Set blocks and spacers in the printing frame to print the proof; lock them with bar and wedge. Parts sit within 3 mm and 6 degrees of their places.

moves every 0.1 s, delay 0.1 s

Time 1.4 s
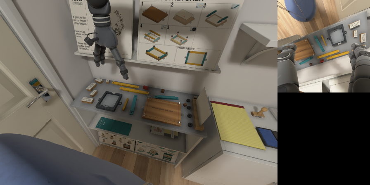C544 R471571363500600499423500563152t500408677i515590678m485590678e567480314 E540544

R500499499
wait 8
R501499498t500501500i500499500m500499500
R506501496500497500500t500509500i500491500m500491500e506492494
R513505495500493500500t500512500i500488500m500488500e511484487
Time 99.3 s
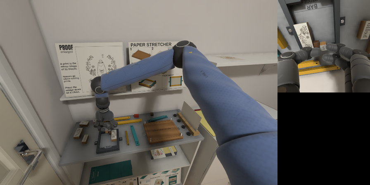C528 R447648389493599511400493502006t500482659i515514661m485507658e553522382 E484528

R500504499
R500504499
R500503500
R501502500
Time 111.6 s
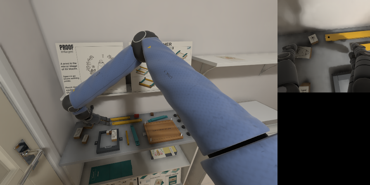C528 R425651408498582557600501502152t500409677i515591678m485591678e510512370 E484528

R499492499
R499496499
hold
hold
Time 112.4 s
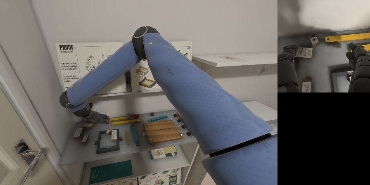C528 R424645408499582557600500502140t500418678i515580679m485580679e510509368 E484528

R471487493496494495500t500507499i500489499m500490499e480496490
R464494492495492494500t500507500i500488500m500489500
R466500493496493495500t500507500i500487500m500488500
R475504494497495496500t500507500i500487500m500487500
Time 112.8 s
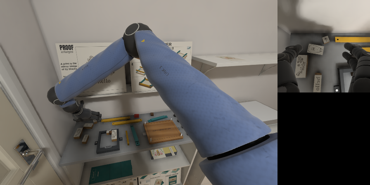C528 R412641405500585552599493512119t500427677i515567678m485568678e502507364 E484528

R486507497498497498500t500507500i500487500m500488500
R494508498t500508500i500487500m500488500
R499505499t500508500i500495500m500489500
Rt500509500i500495500m500495500
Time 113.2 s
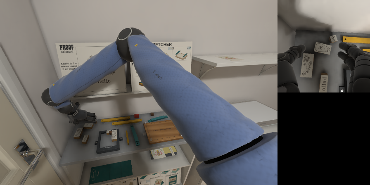C528 R406645404501587550598490515094t500436677i515551678m485553678e496510363 E484528

Rt500510500i500496500m500495500
Rt500510500
Rt500498500i500499500m500499500
Rt500501500i500496500m500496500
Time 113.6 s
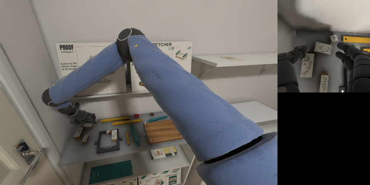C528 R406645404500587550598491515078t500447677i515547678m485548678e496511363 E484528

Rt500503500i500499500m500499500
R500499499t500504500
Rt500505500i500501500m500501500
Rt500502500i500499500m500499500
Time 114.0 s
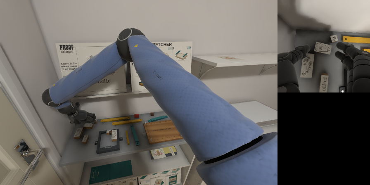C528 R406645404500587550598491515076t500448677i515546678m485546678e496511363 E484528

R500499499t500505499i500496500m500496500
Rt500502500i500501500m500501500
R500501501t500501500
R500505504
R500509506e500515506
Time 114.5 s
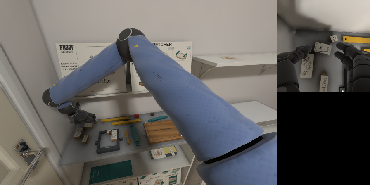C528 R406645404500587550598491515071t500452677i515546678m485546678e496511363 E484528

R500512507e504524511
R500513505500499500500e505525512
R501511503e500518507
R500508500e498511503
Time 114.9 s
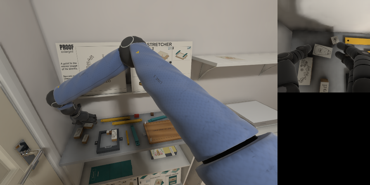C528 R406650407500587550598491516073t500452677i515547678m485547678e498518366 E484528

R499505498e498509502
R500502499
R500500499
hold
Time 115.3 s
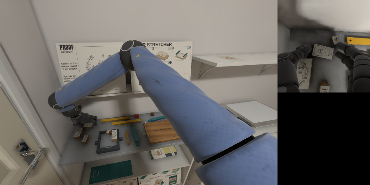C528 R407653407500587550598491516073t500452677i515547678m485547678e498521367 E484528

hold
R500499499
Rt500508500m500494500
hold
Rt500508500m500494500
Rt500507500m500495500
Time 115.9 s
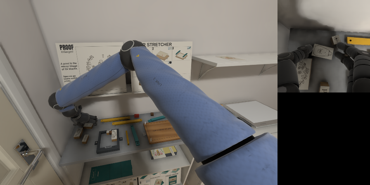C528 R407653407500587550598491516065t500457677i515547678m485543678e498521367 E484528

Rm500495500
Rt500506499m500495500
Rt500508499m500494500
Rt500509498
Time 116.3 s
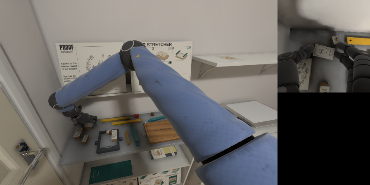C528 R407653407500587550598491516060t500462677i515547678m485541678e498521367 E484528

Rt500509498m500493499
Rt500509498
hold
hold
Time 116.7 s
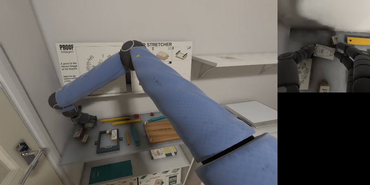C528 R407653407500587550598491516058t500465676i515547678m485543679e498521367 E484528

R500496499
R500493499
R499489498
R499485496
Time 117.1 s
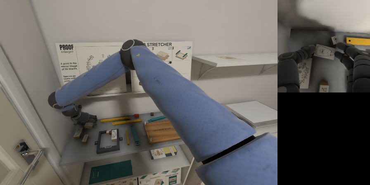C528 R407652407500587550598491516057t500465676i515547678m485543679e498520367 E484528

R500478492
R502475485501497499500
R508479468503488498500
R514486452505480496500
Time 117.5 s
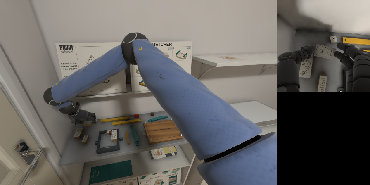C528 R407643402498586551597490520057t500465676i515547678m485543679e500514366 E484528

R517494444508475495500
R518501442509474495500e503480492
R518503441509474495500e500482491
R517502442507475495500e499486492
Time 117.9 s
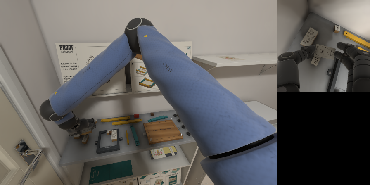C528 R415641380483580558583480552057t500465676i515547678m485543679e504503363 E484528

R512500444501478496500e510490500
R507497451494482498500e525496509
R501501467487490500500e536506518
R496507484484496502500e538516523
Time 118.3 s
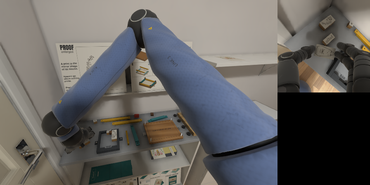C528 R419641358469581550563478574057t500465676i515547678m485543679e507497362 E484528

R495511495488499501500e525519519
R496511499
R497508499
hold
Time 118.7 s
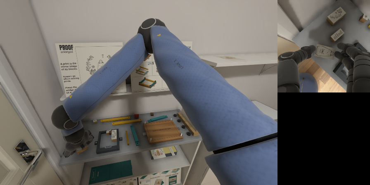C528 R417646354468586539562488578057t500465676i515547678m485543679e515503368 E484528

R500499499
hold
hold
R499501499
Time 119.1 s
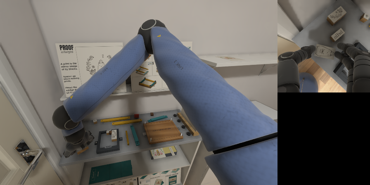C528 R418646355468587538562489578057t500465676i515547678m485543679e516504368 E484528

R499503499
R499504499
R499504499
R499504498501501499500
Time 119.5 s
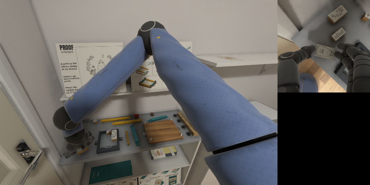C528 R417648355468587538562489578057t500465676i515547678m485543679e515505369 E484528

R499504498
R499504499
R500504500
R500504499
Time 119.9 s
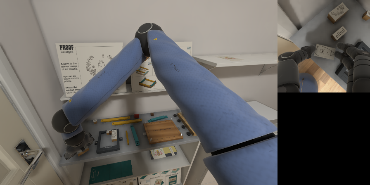C528 R418650355469587539562487577057t500465676i515547678m485543679e513506369 E484528

R499504498
R499504498501500499500
R499504499
R499504499
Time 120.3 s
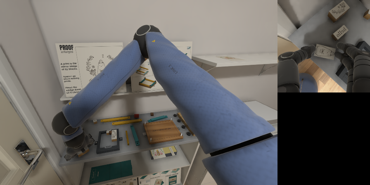C528 R417653354470587540562486577057t500465676i515547678m485543679e511508369 E484528

R500504498
R500502498
R500498499
hold
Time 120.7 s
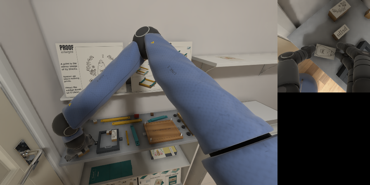C528 R417654355470586540562486577057t500466676i515547678m485544679e511509369 E484528

hold
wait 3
R499499498t500499500m500495499
Rt500499500m500499500
Rt500499500i500502500m500502500
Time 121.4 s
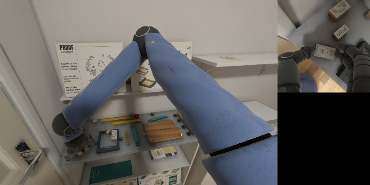C528 R417653354470587540562486577058t500464676i515547678m485543679e511509369 E484528

Rt500499500m500503500
Ri500502500
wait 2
Rt500494500m500501500
Rt500491500m500502499
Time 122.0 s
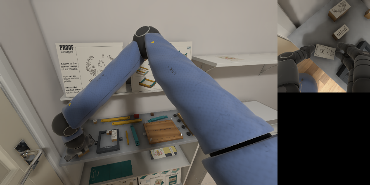C528 R417653354470587540562486577062t500463676i515549678m485546679e511509369 E484528

Rt500490500
Rt500492500
Rm500501500
Rt500497500m500501500
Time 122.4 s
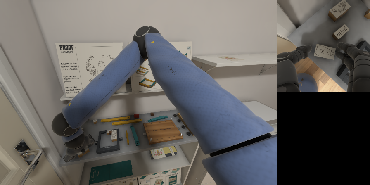C528 R417653354470587540562486577074t500452676i515549678m485548678e511509369 E484528

hold
hold
R500498499498503501500t500507492i500492491m500491490
R500497499496507502500t500511486i500488485m500488485
R500497500493512503500t500513484i500487484m500487484
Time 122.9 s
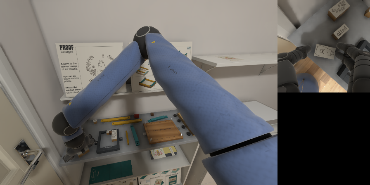C528 R418653355470587539565489575066t500455672i515543673m485542673e511509369 E484528

R499496500490517504500t500510491i500497498m500498498
R500495500487522504500t500501502i500501503m500501503
R500494500486526504500t500500504i500500503m500500503
R500494500486528504500t500501502i500496499m500496499e509509506
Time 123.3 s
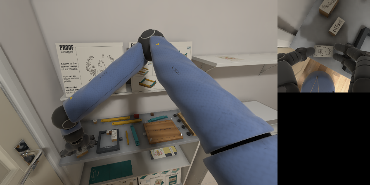C528 R418652355475591532584503555050t500465663i515537667m485537666e515511372 E484528

R499494500486528503500t500497500i500499495m500499495e508509506
R499494500487528502500t500502494i500498494m500498494e507510506
R500494500488528502500i500499495e506511506
R500495500488529501500t500502496i500497498m500497498e504512505
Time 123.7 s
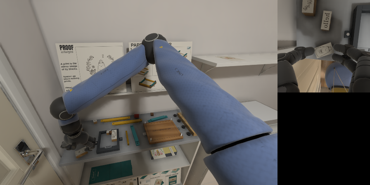C528 R418650355483596523598514513046t500465661i515534661m485534661e519515374 E484528

R500494501488529500500e504512505
R500495500489529499500t500498502i500499500m500499500e501512504
R500494500490529498500t500500501i500498499m500498499
R499495500491529497500t500501499i500499500m500499500
